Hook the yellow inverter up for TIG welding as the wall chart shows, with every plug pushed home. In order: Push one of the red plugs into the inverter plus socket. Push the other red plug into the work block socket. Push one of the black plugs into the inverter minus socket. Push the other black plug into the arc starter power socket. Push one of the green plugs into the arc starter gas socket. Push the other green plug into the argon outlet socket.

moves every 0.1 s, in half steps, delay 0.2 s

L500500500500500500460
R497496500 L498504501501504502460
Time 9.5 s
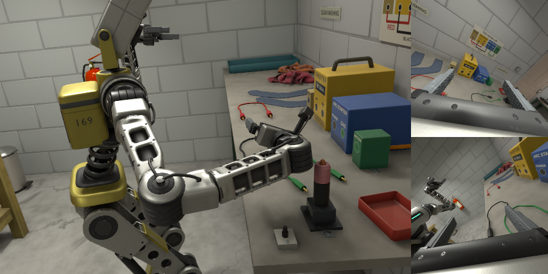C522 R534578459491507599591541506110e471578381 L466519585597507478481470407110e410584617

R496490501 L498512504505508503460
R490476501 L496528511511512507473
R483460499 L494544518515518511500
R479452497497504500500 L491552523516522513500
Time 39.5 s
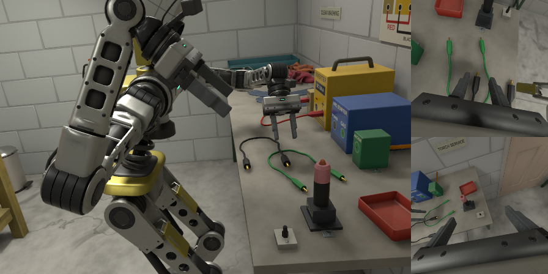C522 R505536386570571493490500400110e438560368 L550595477500580440400500501042e531571577

L499532511
L500546513
L499550508
L500536503
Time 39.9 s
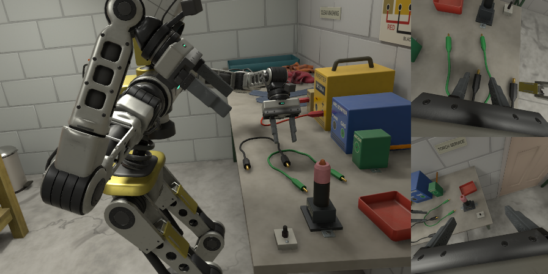C522 R505536386571571493490500400110e438560368 L550602479500580440400500501042e529574579

L501516502
hold
hold
hold
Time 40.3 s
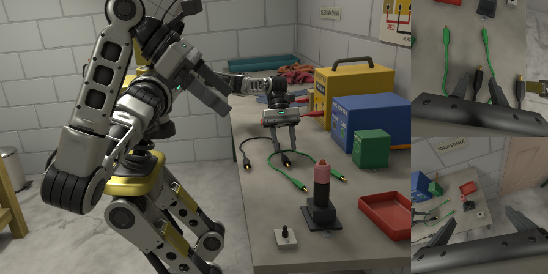C522 R505536386571571493490500400110e438560368 L550607480499580440400500501042e528576580

L500506497502498499500
L499514496
L498526491
L499536490500498500500
L499534490
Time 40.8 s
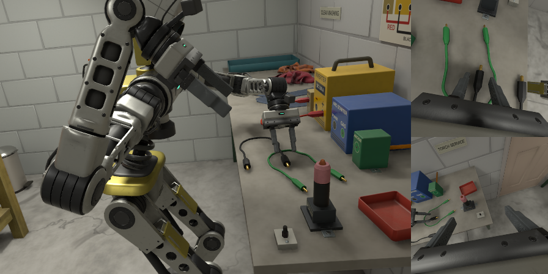C522 R505536386571571493490500400110e438560368 L550609479500580440400500500042e528577579

L499524493503498500500
L500512497
hold
L500502500
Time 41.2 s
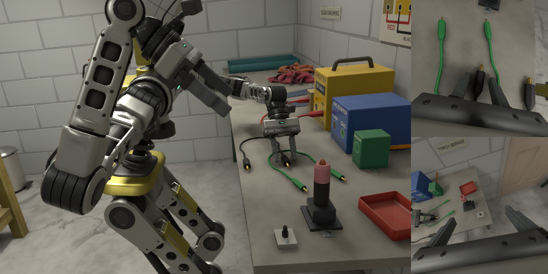C522 R505536386571571493490500400110e438560368 L550615477501581441400500498042e527579578

hold
hold
hold
L500498500500500500460
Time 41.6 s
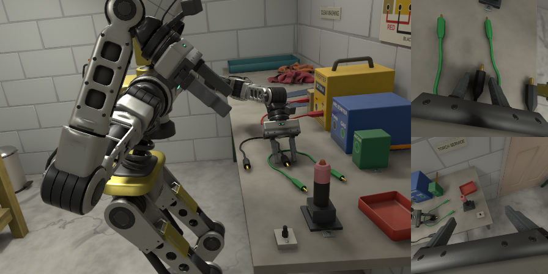C522 R505536386571571493490500400110e438560368 L550615477501581441400500498042e527580578

L500498500500500500460
L500500500500500500478
hold
hold
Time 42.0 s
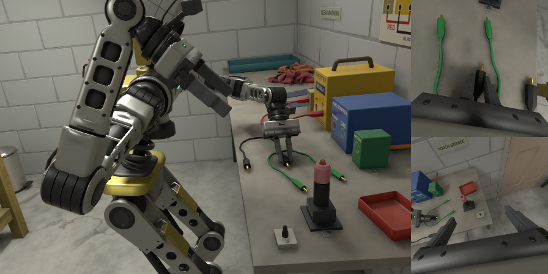C522 R505536386571571493490500400110e438560368 L550615477501581441400500498020e527580578

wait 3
L500488500
L501472504500498500500
L507448520500488500500
L511434541500478500500
L516438562500470500500
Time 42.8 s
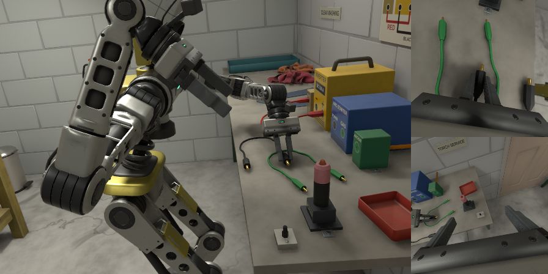C522 R505536386571571493490500400110e438560368 L551611478502581441400500496020e528577579

L520452580500464500500
L522466588498462501500
L523476593500462500500
L525484594500462500500
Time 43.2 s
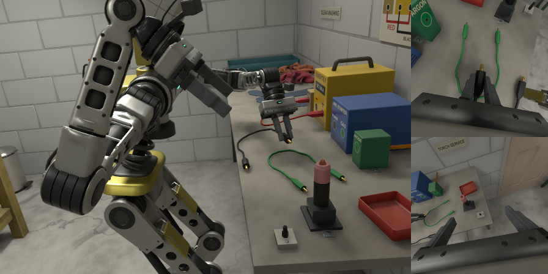C522 R505536386571571493490500400110e438560368 L555599493517581443404500472020e522571593

L524490597500462500500
L524496597500462500500
L524498597500462500500
L523500598500460500500
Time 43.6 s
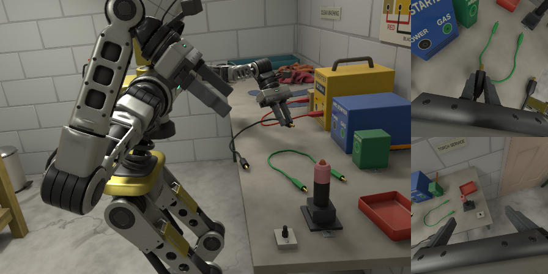C522 R505536386571571493490500400110e438560368 L560596514532580450416500446020e511567607

L521502600501460502500
L523500598501462502500
L523500598500462500500
L523500598500462500500
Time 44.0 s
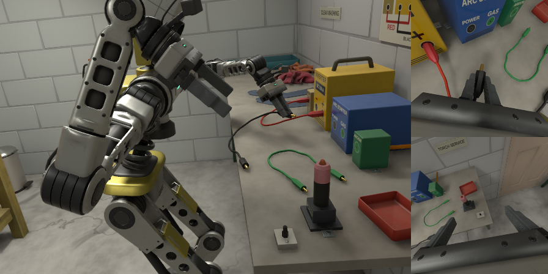C522 R505536386571571493490500400110e438560368 L565596536545581462436500423020e499563616

L524504597500462500500
L541510589502462499500e478488511
L556518573502462499500e506502498
L568526550500460500500e535516483
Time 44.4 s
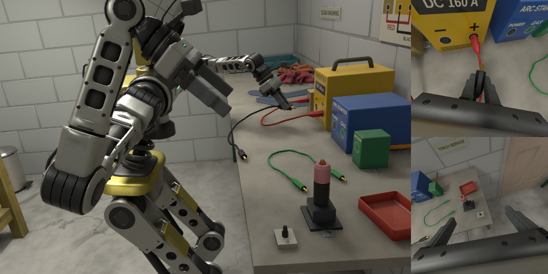C522 R505536386571571493490500400110e438560368 L571596557555580476461499408020e490559621

L572530526500462500500
L559522511500468500500
L538516505500476500500
L520508502502486499500
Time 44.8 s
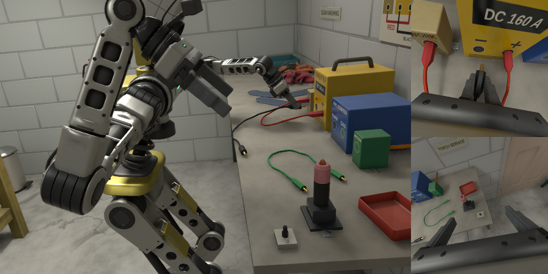C522 R505536386570571493490500400110e438560368 L586602567559580493489499401020e499564616

L507502499
L503500500500498500500
hold
hold
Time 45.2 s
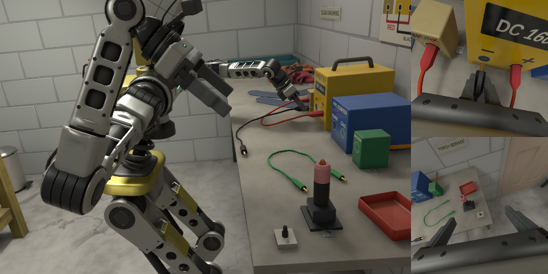C522 R505536386571571493490500400110e438560368 L590603567560580499498500400020e502565614

hold
L506498498
L513496497
L517498496501500502500
L517498499
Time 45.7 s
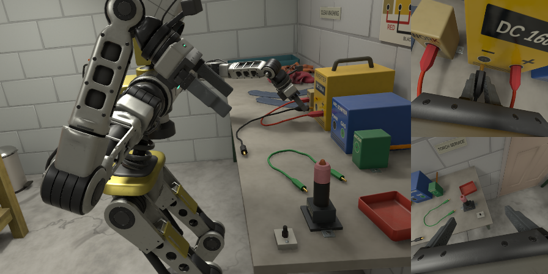C522 R505536386571571493490500400110e438560368 L591603567560580499498500400020e503566613

L518500500
L523500502
L530500498
L538500499
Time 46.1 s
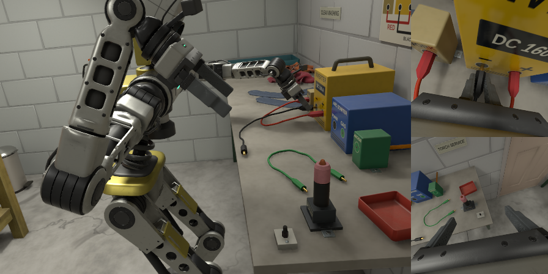C522 R505536386571571493490500400110e438560368 L595603567559581499499500400020e506566611

L536500499
L540500501
L540500501
hold
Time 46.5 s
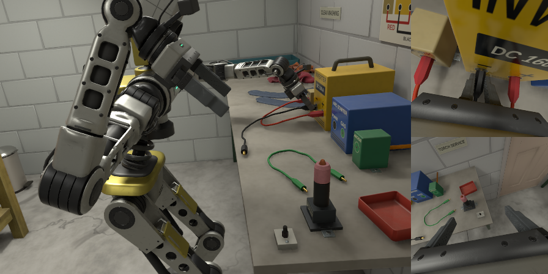C522 R504536386571570493490500400110e438560368 L597603567557582499498500400020e509567609

hold
L531500500
L520500499
L507500499
